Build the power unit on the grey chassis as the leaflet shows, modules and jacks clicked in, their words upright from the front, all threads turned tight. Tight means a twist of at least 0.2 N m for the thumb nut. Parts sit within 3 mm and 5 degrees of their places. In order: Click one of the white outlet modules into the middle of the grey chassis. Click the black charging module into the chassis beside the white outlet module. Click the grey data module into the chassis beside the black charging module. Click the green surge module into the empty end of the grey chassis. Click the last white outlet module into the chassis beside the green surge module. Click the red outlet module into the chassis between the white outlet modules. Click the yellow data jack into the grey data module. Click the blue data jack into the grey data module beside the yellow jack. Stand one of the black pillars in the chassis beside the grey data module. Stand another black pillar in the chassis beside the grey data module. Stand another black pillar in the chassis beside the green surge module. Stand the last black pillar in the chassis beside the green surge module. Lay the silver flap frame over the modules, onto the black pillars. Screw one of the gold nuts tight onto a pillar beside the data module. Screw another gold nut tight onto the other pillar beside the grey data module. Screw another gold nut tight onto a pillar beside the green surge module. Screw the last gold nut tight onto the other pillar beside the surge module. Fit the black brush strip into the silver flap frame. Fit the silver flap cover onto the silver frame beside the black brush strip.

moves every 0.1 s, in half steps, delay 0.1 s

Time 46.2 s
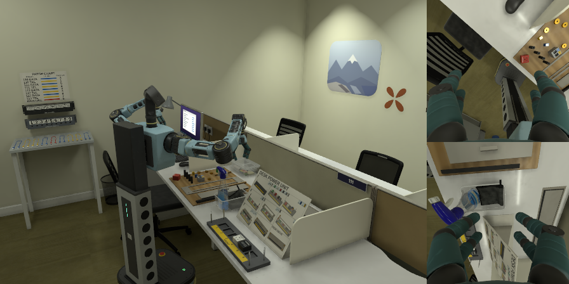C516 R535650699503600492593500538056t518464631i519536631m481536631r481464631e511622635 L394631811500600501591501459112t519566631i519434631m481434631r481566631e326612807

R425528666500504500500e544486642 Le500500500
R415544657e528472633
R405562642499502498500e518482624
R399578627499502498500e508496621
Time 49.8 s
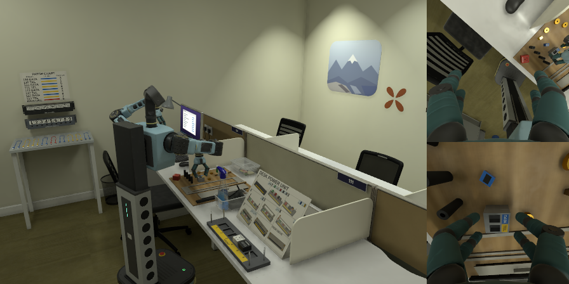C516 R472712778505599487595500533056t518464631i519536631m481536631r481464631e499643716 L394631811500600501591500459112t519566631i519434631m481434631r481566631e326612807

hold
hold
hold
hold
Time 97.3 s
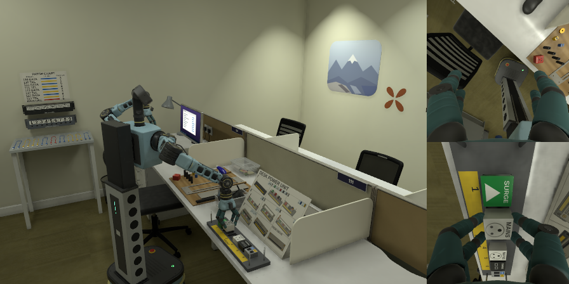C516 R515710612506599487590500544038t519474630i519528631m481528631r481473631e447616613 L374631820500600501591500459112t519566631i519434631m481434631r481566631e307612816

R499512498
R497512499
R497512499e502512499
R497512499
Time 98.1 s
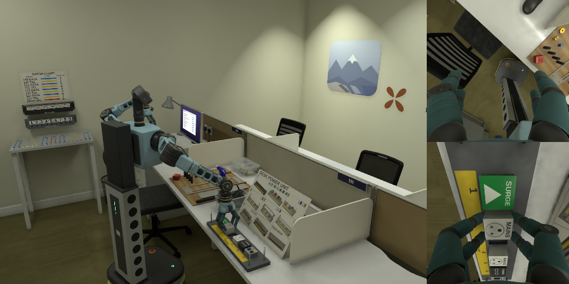C516 R515714611506599488590499544038t519473630i519528631m481527631r481473631e448618613 L374631820500600501591500459112t519566631i519434631m481434631r481566631e307612816

R499516498
R499520498
R501522497
R501524497
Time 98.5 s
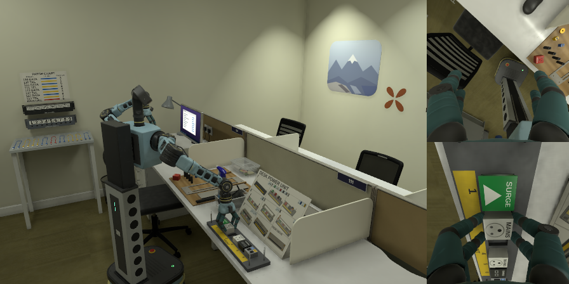C516 R515715611507599488590499543038t519473630i519527631m481527631r481473631e448618613 L374631820500600501591500459112t519566631i519434631m481434631r481566631e307612816

R501522497
R501516497t500528488i500458478m500458478
R499506498
R499496498
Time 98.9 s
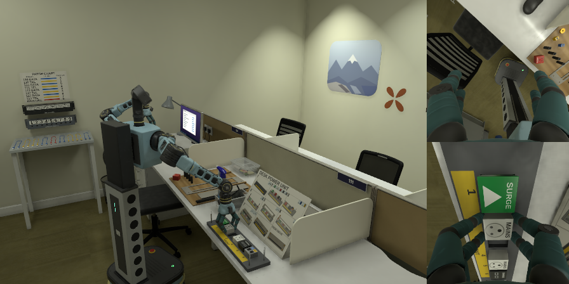C516 R515716611507599488590499543038t519473630i519527631m481527631r481473631e449619614 L373631821500600500591500459112t519566631i519434631m481434631r481566631e307612816

R499494498
hold
hold
hold
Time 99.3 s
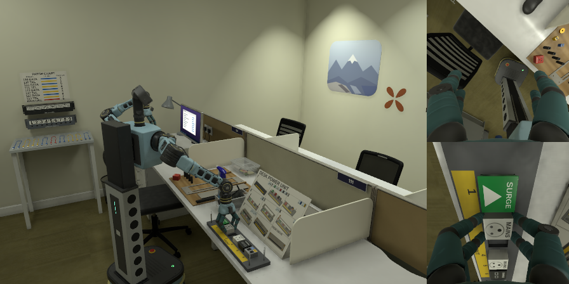C516 R515715611507599488590499544038t519473630i519528631m481527631r481473631e448618613 L374631820500600501591501459112t519566631i519434631m481434631r481566631e307612816

R498498501
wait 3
Rt500524491i500463483m500463483r500536483
Rt500511497i500483495m500483495r500516495
Rt500499500i500501500m500501500r500499500
Rt500497500i500503500m500503500r500497500
Rt500496500i500504500m500504500r500496500
Rt500494500i500506500m500506500r500494500
Rt500495501
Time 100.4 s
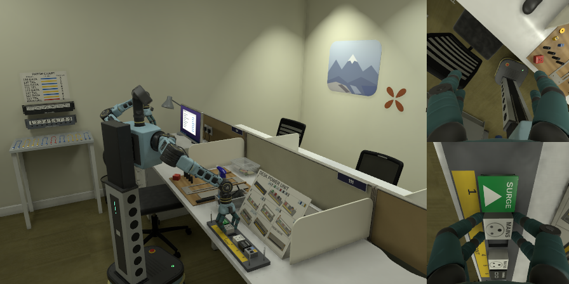C516 R515715611506599488590499544045t519470630i519531631m481531631r481470631e448618613 L374631820500600501591500459112t519566631i519434631m481434631r481566631e307612816

Ri500503500m500503500
hold
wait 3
R500476500t500499500i500501500m500501500r500499500
R498452501
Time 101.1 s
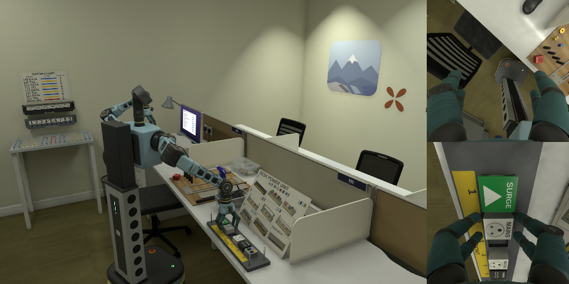C516 R515715611506599488590500544054t519465631i519535631m481535631r481465631e448618613 L374631820500600501591500459112t519566631i519434631m481434631r481566631e307612816

R495418510500490500500
R492392524500480500500
R489368545500466500500e443462496
R485354561500458500500
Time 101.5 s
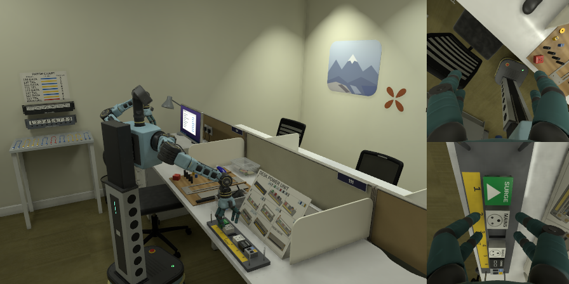C516 R515706613507599488588499547055t519464631i519536631m481535631r481465631e444614613 L374631820500600501591501459112t519566631i519434631m481434631r481566631e307612816

R483346577500452500500
R479344585501450502500
R477344590501450502500
R476346593501450502500e474476506
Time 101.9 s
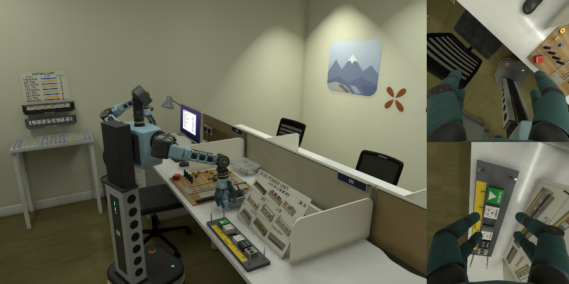C516 R513683623510599490575499566055t519464631i519536631m481535631r481465631e435608613 L374631820500600501591501459112t519566631i519434631m481434631r481566631e307612816

R476350599501450502500e493504498
R478356605501450502500e514514497
R480370619501448502500e540516497
R484390635501448502500
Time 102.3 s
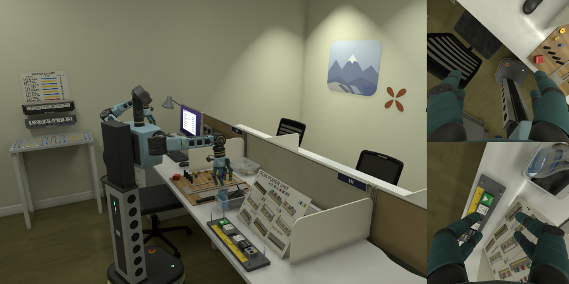C516 R510659638512599493556499583055t519464631i519536631m481535631r481465631e433606613 L374631820500600501591501459112t519566631i519434631m481434631r481566631e307612816

R486416653501448502500e584488512
R490444667501450502500e603482522
R491468675501450502500e624492533
R493486681503450501500
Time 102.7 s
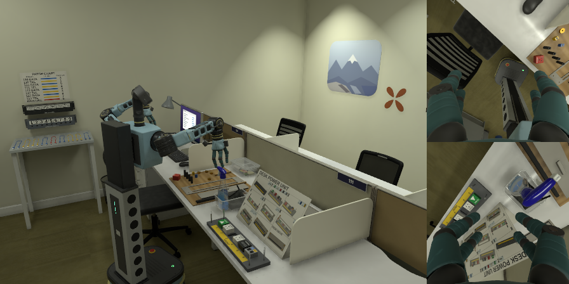C516 R508644660513599495531500595055t519464631i519536631m481535631r481465631e444605615 L374631820500600501591501459112t519566631i519434631m481434631r481566631e307612816

R491496682503448501500
R489504682504448500500
R478514680504450500500
R463526675504450500500
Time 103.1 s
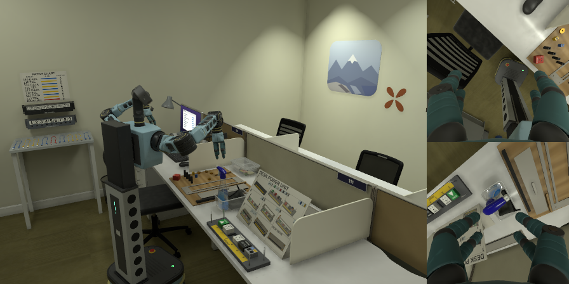C516 R507642688513599498505501600055t519464631i519536631m481535631r481465631e467608623 L374631820500600501591501459112t519566631i519434631m481434631r481566631e307612816

R442540666504450500500e636620647
R424554654504450500500e601598643
R406566639502450499500e571566627
R392574626502450499500e550540613
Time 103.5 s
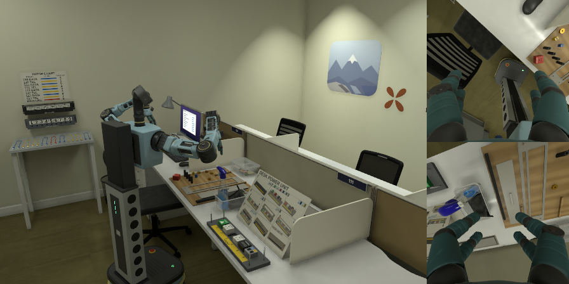C516 R501648714513599503478500598055t519464631i519536631m481535631r481465631e490625644 L374631820500600501591501459112t519566631i519434631m481434631r481566631e307612816

R383580614502450499500e538530610
R381584608503448501500e529526613
R380586606503448501500e522534618
R380586606503448501500e515524627
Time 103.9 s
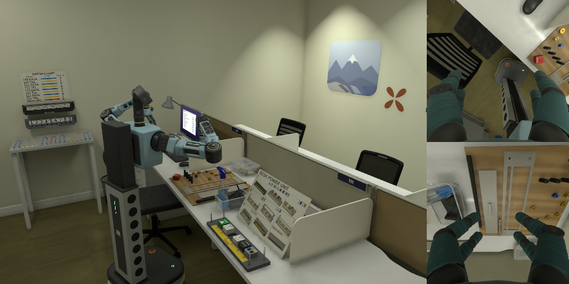C516 R485660734512599506454501589055t519464631i519536631m481535631r481465631e498631662 L374631820500600501591501459112t519566631i519434631m481434631r481566631e307612816

R380586606503450501500e505530633
R380586605503450501500e491534638
R380588605503450501500
R380588605503450501500
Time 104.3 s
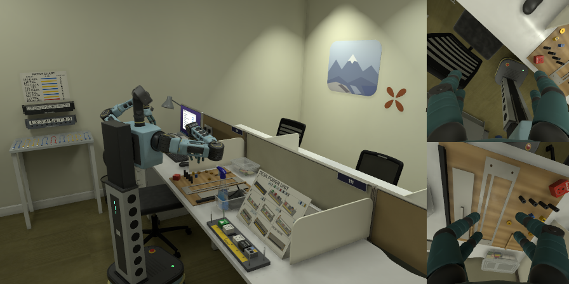C516 R467673751510599508432501573055t519464631i519536631m481535631r481465631e500636682 L374631820500600501591501459112t519566631i519434631m481434631r481566631e307612816

R380588605503450501500
R380588605503450501500
R385586601503450501500
R389582597503452501500
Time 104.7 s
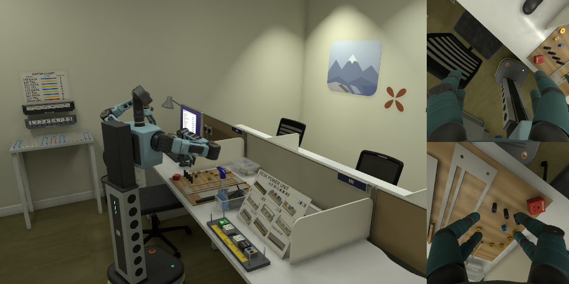C516 R449687768507599510415501552055t519464631i519536631m481535631r481465631e494643704 L374631820500600501591501459112t519566631i519434631m481434631r481566631e307612816

R402576585503458501500
R419568572503466501500
R441560553505476502500
R460550535
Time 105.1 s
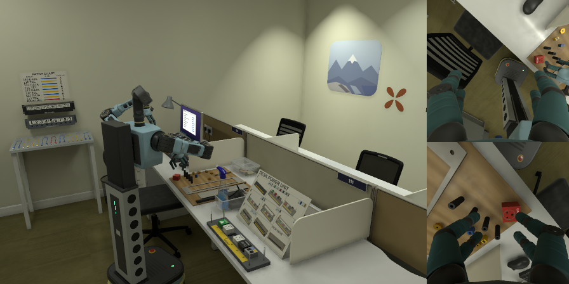C516 R433699782505599511405501531055t519464631i519536631m481535631r481465631e482648720 L374631821500600501591500459112t519566631i519434631m481434631r481566631e307612816

R479534517
R490518506503498501500
hold
hold
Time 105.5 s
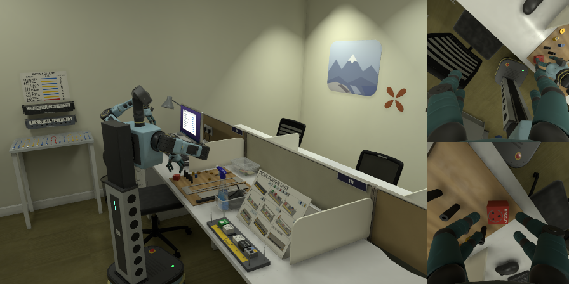C516 R428705787503599513403500526055t519464631i519536631m481535631r481465631e478651723 L374631820500600501591500459112t519566631i519434631m481434631r481566631e307612816

hold
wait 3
R502500495
hold
hold
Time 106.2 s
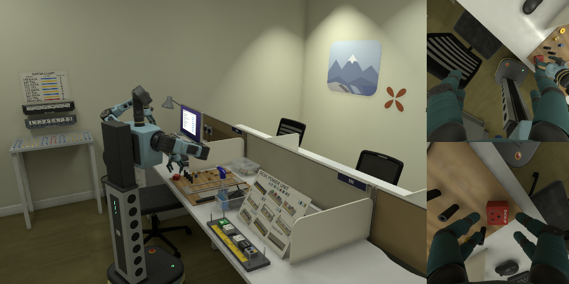C516 R428706787503599513403500526055t519464631i519536631m481535631r481465631e478651723 L374631820500600500591500459112t519566631i519434631m481434631r481566631e307612816

hold
hold
R499512498
R499526498500502500500
R499540498
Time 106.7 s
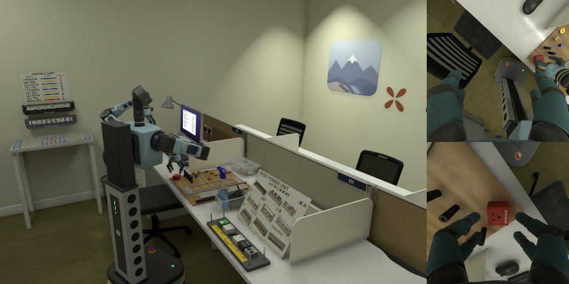C516 R428706787503599513403500526055t519464631i519536631m481535631r481465631e478651723 L374631820500600501591500459112t519566631i519434631m481434631r481566631e307612816

R501546497
R501544497
R500536496
hold
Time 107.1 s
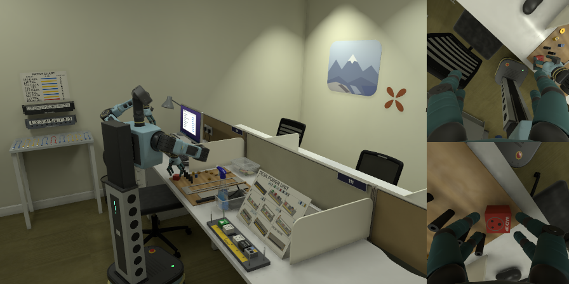C516 R428713787503599513404500526055t519464631i519536631m481535631r481465631e477654723 L374631821500600501591500459112t519566631i519434631m481434631r481566631e307612816

hold
R499504498
hold
hold
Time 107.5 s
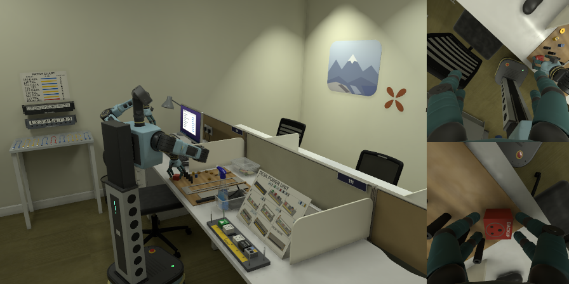C516 R428715787503599513404500526055t519464631i519536631m481535631r481465631e477655722 L374631820500600501591500459112t519566631i519434631m481434631r481566631e307612816

hold
Rt500506500i500494500m500494500r500506500
Rt500503500i500496500m500496500r500504500
Rt500512498i500481497m500481497r500519497
Rt500505500i500495500m500495500r500505500
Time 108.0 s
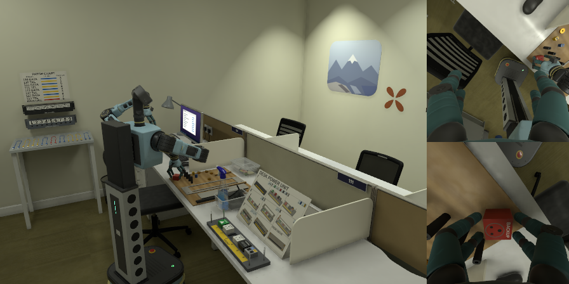C516 R428716787503599513404500526049t519468631i519533631m481532631r481468631e477655722 L374631820500600500591500459112t519566631i519434631m481434631r481566631e307612816

Rt500505500i500496500m500500501r500499500
Rt500510498i500486497m500485497r500516497
Rt500521493i500468488m500467488r500533488
Rt499529488i500456478m500456477r500544478
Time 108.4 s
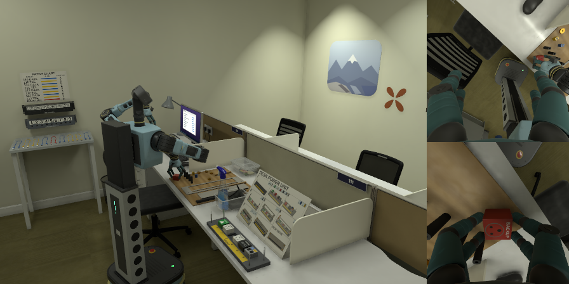C516 R428715787503599513404500526041t519471631i519529631m481529631r481471631e477655722 L374631820500600501591500459112t519566631i519434631m481434631r481566631e307612816

Rr500542478
hold
hold
hold
R501478497
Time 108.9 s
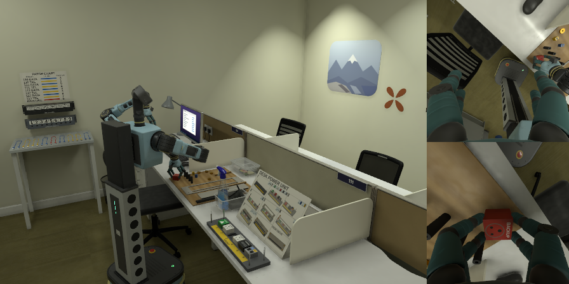C516 R428716787503599513404500526038t518473630i519527631m481528631r481474630e477655722 L374631820500600501591500459112t519566631i519434631m481434631r481566631e307612816

R502454495500502500500e510476505
R512422487500510500500
R525400475500518500500
R550390451500530500500
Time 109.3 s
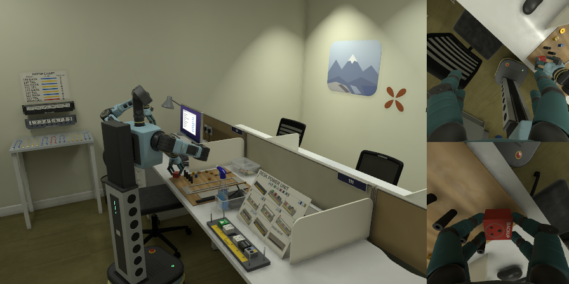C516 R429708786504599513404500529038t518473630i519527631m481528631r481474630e478652722 L374631821500600500591500459112t519566631i519434631m481434631r481566631e307612816

R574388431500536500500
R596396409500542500500
R608406398499544498500
R616414391497546499500
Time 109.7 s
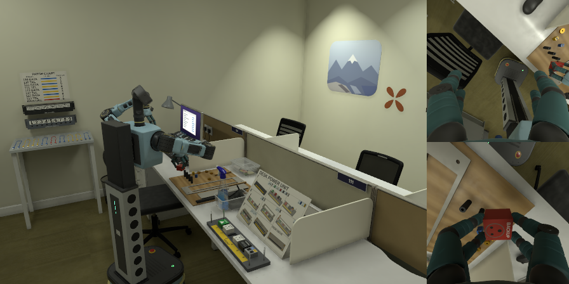C516 R440692776506599513411499546038t518473630i519527631m481528631r481474630e487647715 L374631821500600500591500459112t519566631i519434631m481434631r481566631e307612816

R617420388497546499500
R619422387497546499500
R619422387497546499500t500526490
R619422387497546499500
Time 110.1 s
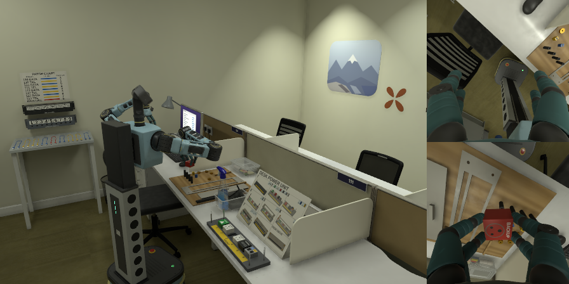C516 R458679759508599512425499566038t518473630i519527631m481528631r481474630e497641695 L374631820500600500591500459112t519566631i519434631m481434631r481566631e306612816

R619422387497546499500
R619422387497546499500
R619422385497546499500
R619422385497546499500
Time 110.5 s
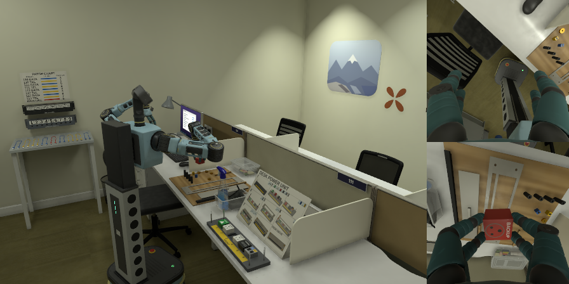C516 R476667742511599509443499582038t518473630i519527631m481528631r481474630e500634672 L374631820500600500591500459112t519566631i519434631m481434631r481566631e306612816

R619422385497546499500
R619420387497544499500
R619420387497546499500
R619420387497546499500
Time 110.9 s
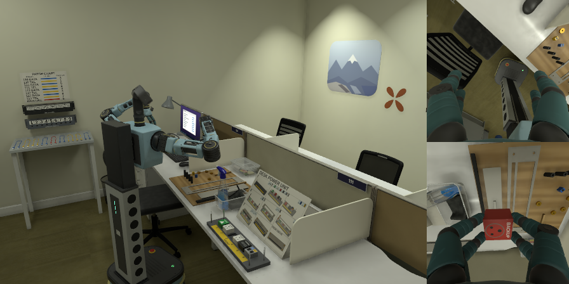C516 R494655725512599506464499593038t518473630i519527631m481528631r481474630e495626651 L374631820500600500591500459112t519566631i519434631m481434631r481566631e307612816

R619422385499546498500
R614424379499546498500
R605428371499546498500
R591438358499546498500
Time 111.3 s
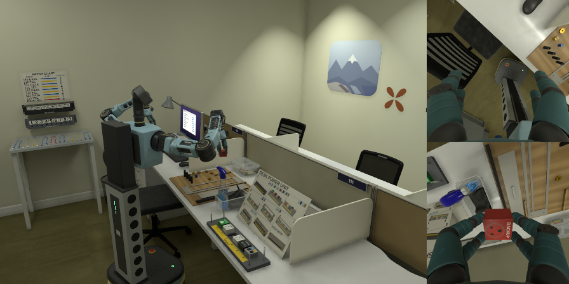C516 R512644707513599502487499599038t518473630i519527631m481528631r481474630e488621640 L374631820500600500591500459112t519566631i519434631m481434631r481566631e307612816

R573448345497546499500e447484441
R549466333499546498500
R529482326499546498500i499457477m499457476r499541479e403468422
R511508324500546500500e376448417
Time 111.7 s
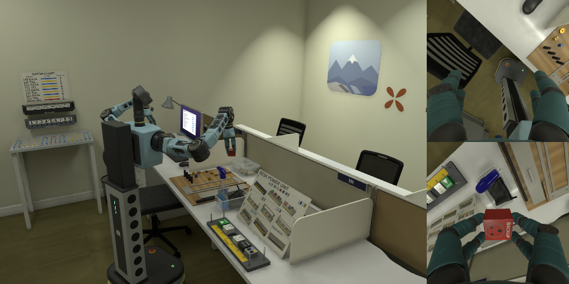C516 R523636684513599499512499599038t518473630i519527631m481528631r481474630e479618630 L374631820500600500591500459112t519566631i519434631m481434631r481566631e307612816

R500528324497546499500e359426428
R495552332497546499500e365434445
R492572342497546499500
R493594355497546499500
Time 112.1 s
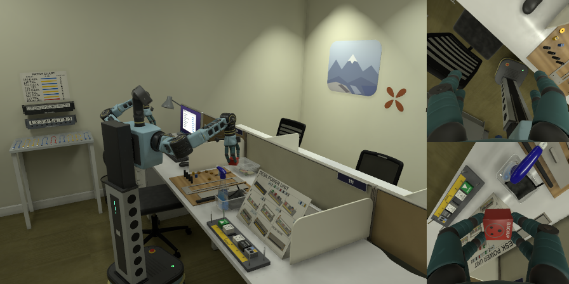C516 R524641657512599496535499594038t518473630i519527631m481528631r481473631e459609619 L374631820500600501591500459112t519566631i519434631m481434631r481566631e307612816

R492612364497546499500
R492624370499544498500
R492628374500544500500
R493630376500544500500
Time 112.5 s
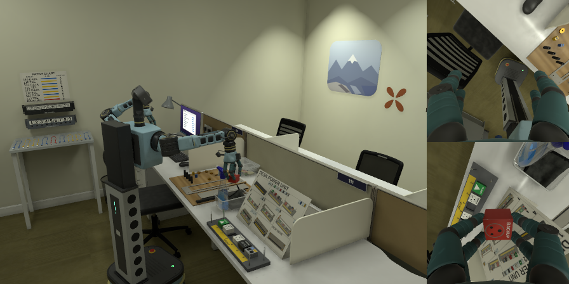C516 R523659636511599493557500582038t518473630i519527631m481528631r481473631e446607615 L374631820500600501591500459112t519566631i519434631m481434631r481566631e307612816

R493630378498546501500
R493630378497546499500
R494632380497546499500t501526490i499457477m499457476r499541478
R493632389497544499500i499457477m499457476r499541478
